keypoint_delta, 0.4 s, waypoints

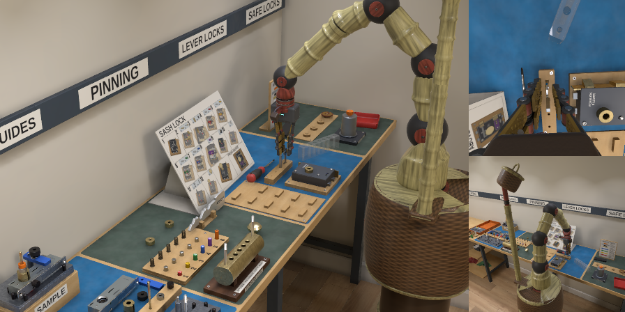R 182 1060 2281, 3 100 6, 88 0 -47, 20. Base. Camera 1137, 0 43 90, 100 0 0

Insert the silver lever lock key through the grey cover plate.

R500500500517500491482500510 B500500500
